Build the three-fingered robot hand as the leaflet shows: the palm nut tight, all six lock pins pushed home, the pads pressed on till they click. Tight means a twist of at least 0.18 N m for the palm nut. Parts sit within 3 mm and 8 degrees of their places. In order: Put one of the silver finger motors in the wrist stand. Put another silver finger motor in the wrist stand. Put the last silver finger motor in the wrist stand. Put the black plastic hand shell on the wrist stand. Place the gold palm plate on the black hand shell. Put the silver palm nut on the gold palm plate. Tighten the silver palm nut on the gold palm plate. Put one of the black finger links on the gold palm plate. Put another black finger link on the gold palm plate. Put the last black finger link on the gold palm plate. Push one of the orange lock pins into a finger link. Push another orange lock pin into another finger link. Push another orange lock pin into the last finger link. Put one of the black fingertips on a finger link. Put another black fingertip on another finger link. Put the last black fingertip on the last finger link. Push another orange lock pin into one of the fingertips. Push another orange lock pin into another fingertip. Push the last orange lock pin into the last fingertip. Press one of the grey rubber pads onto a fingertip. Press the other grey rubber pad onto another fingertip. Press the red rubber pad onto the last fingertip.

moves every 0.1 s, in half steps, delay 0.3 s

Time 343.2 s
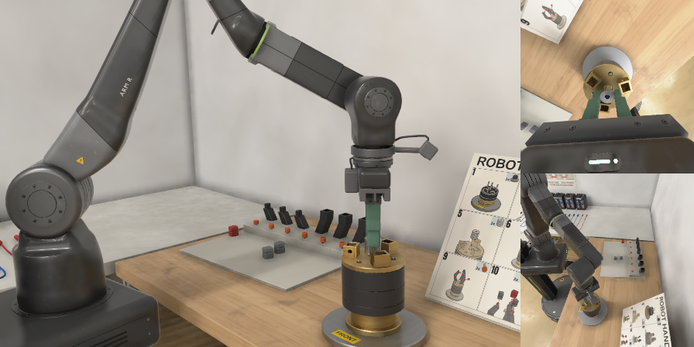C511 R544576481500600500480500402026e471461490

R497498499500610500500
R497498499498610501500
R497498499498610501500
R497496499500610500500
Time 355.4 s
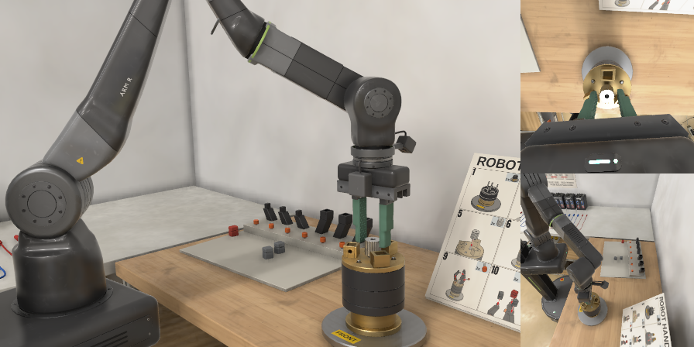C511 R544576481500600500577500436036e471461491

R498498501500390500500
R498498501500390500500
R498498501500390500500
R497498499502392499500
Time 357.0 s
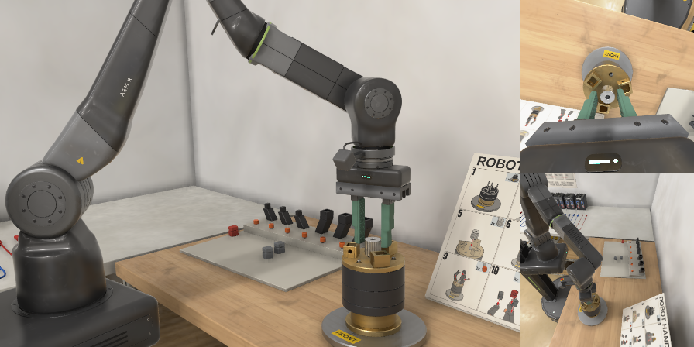C511 R544576481499600500413499549036e471461490

R497498499502390499500
R498498501499392498500
R498498501499392498500
R498498501500390500500
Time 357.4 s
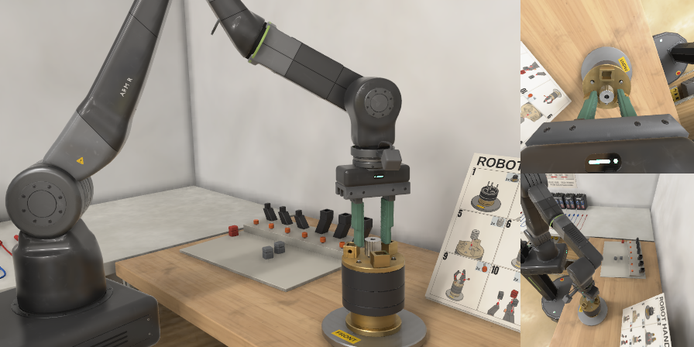C511 R544576481499600500409500458036e471461490

R497498499500398500500
R497500499500436500500
hold
R498498501500496500500
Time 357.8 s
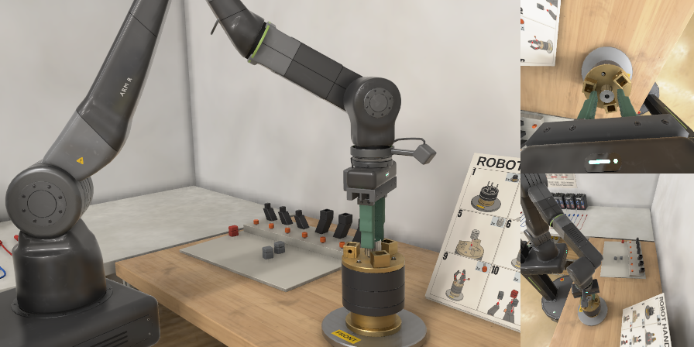C511 R544576481500600500460500409036e471461491

hold
hold
R496498500502502499464
hold
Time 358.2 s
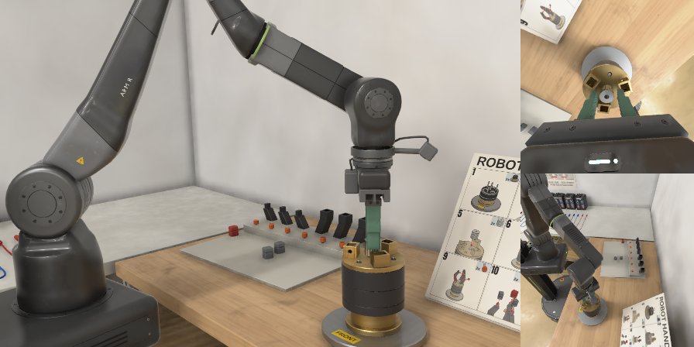C511 R544576481500600500487500401036e471461491

R497498499500500500500
hold
R497498499500508500500
R497498499500546500500
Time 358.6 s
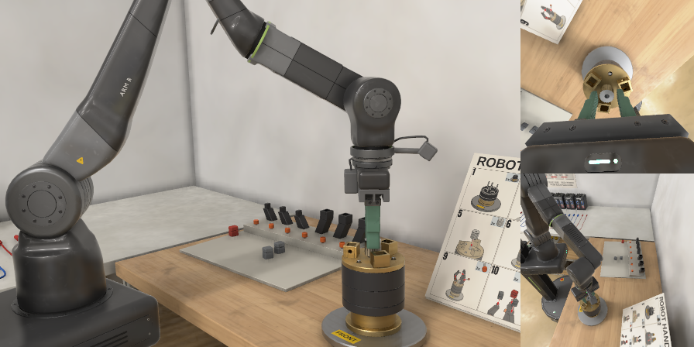C511 R543576481500600501487501401026e471461490

R497498499500586500500
R497498499498606501500
R497498499498610501500
R497498499497610499500
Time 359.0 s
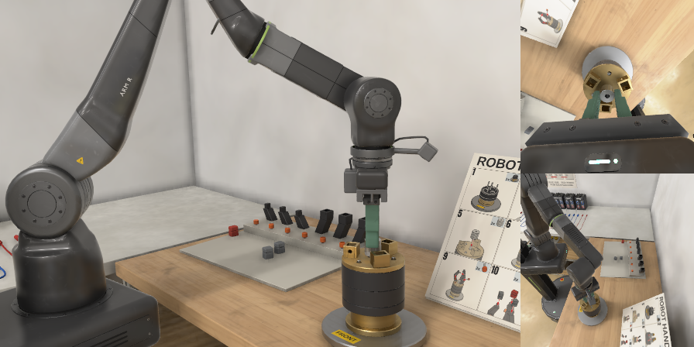C511 R543576481500600501464500407026e471461490

R496498497497610499500
R496498497500610500500
R496498497500610500500
R496498497500610500500
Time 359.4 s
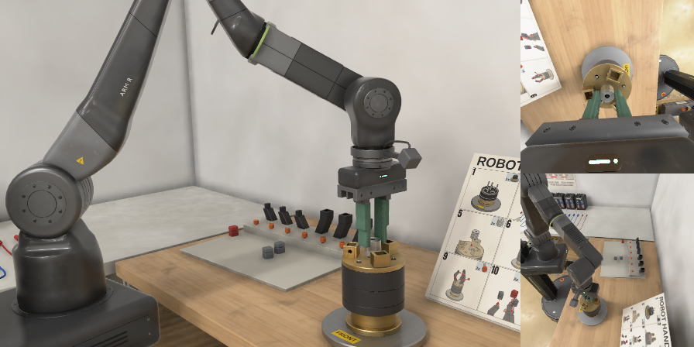C511 R544576481500600500407500463026e471461491

R496498497498610501500
R496498497498610501500
R496498497500610500500
R496498497500610500500
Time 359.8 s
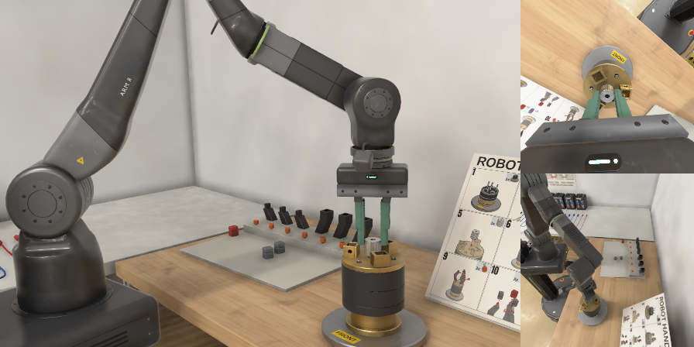C511 R544577481500600500410500544026e471461491

R495498498500610500500
R495498498500610500500
R495498498501610502500
R495498498501610502500
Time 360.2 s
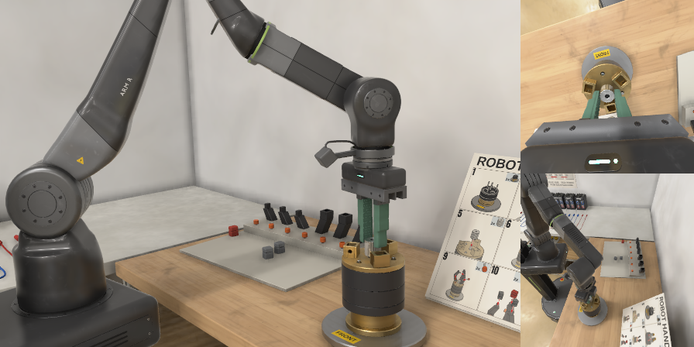C511 R544577481500600500472500596026e471461491

R495498498500610500500
R496498500500610500500
R496498500500610500500
R496496500500610500500
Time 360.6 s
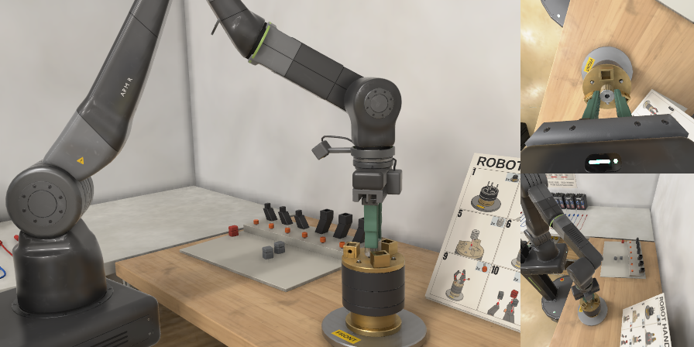C511 R544577481500600500552500585026e471461491

R496496500500610500500
R496496500500610500500
R497496499500610500500
R497496499500608500500
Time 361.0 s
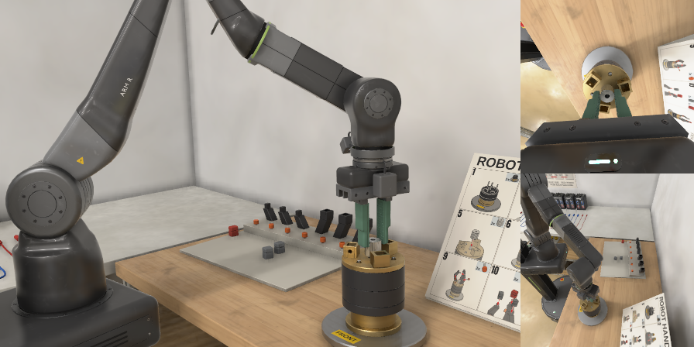C511 R544577481500600500598500519026e471461491

R497496499500608500500
R497496499500610500500
R497496499500604500500
R497496499500564500500
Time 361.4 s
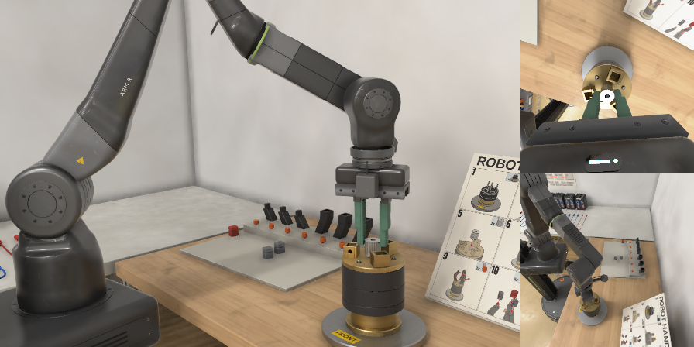C511 R544577481500600500580500441026e471461491

R497496499500522500500
hold
hold
R497496499500500500510
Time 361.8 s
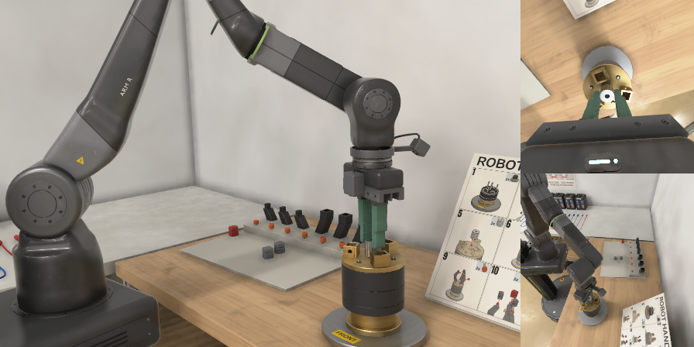C511 R543577481500600500533500406026e471461491

hold
hold
hold
hold
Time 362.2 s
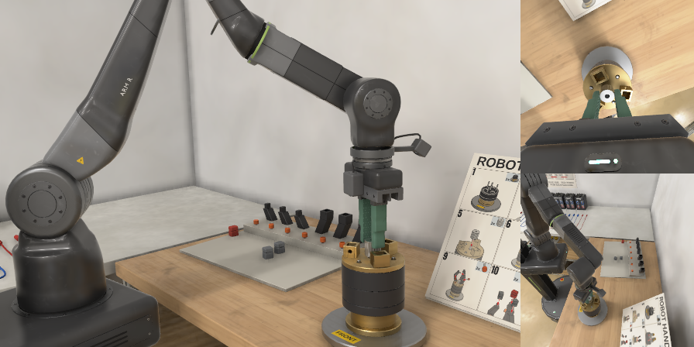C511 R544577481500600500533500406036e471461491

hold
R498500501500492500500
R498498501500458500500
R498498501500422500500
R496498500500404500500
R496498500500400500500
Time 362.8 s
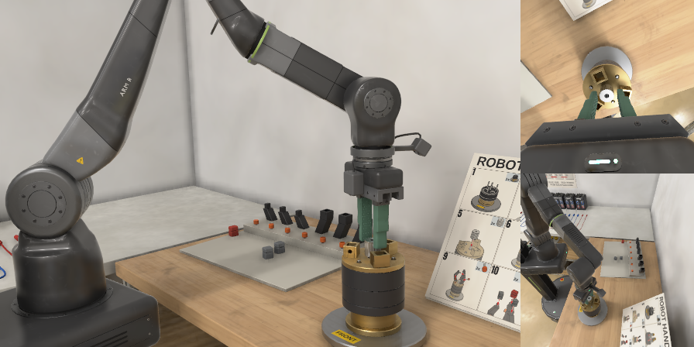C511 R544576481500600500535500406036e471461491

R497498499502400499500
R498498501502400499500
R498498501500400500500
R498498501500400500500
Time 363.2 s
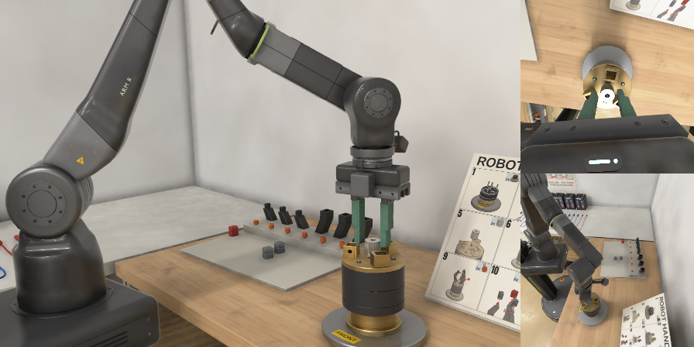C511 R543576481500600500590500456036e471461491

R497500499500400500500
R497500499500402500500
R497498499500402500500
R498498501500400500500
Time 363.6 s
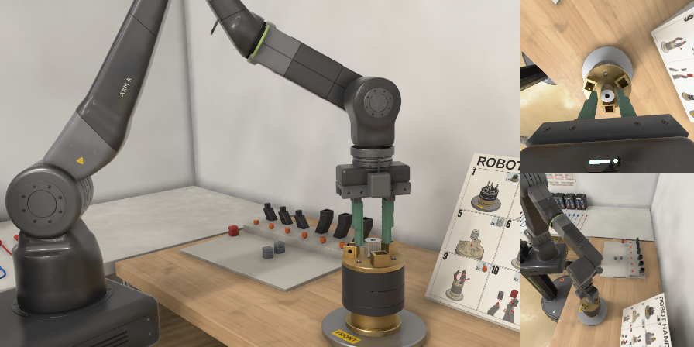C511 R544576481500600500598500521036e471461491

R497498499500400500500
R496498500500400500500
R496498500500400500500
R498498501500400500500
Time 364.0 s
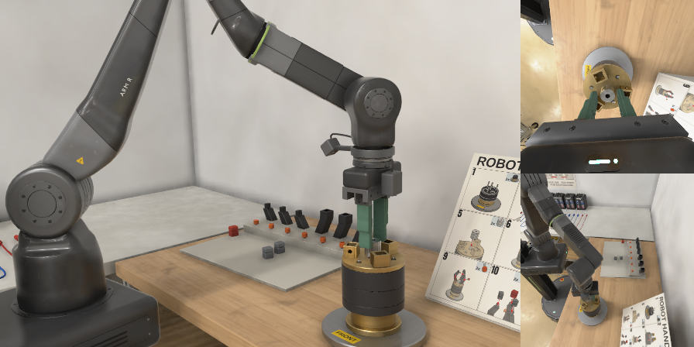C511 R544577481500600500549500587036e471461491

R498498501500400500500
R498498501500400500500
R497498499500402500500
R497498499502408499500
